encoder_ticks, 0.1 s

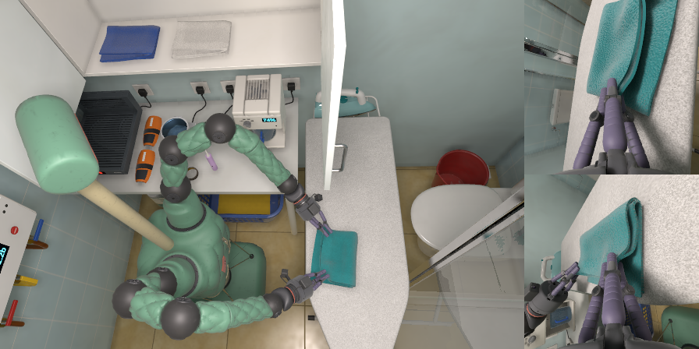R joints 8 -2 58 93 123 30 -138, 588 -105 932, 73 51 -46, 31 -84 -44, 9. L joints 5 13 42 95 -71 -31 -8, 605 56 931, 62 -63 -47, -79 -46 -41, 10. Torso joints 171. Camera 543 -349 2297, -13 43 -89, 99 5 -12
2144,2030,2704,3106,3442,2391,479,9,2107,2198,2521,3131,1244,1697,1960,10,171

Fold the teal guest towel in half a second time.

2125,2057,2621,3154,3372,2312,618,1,2105,2233,2438,3170,1116,1729,2107,0,171
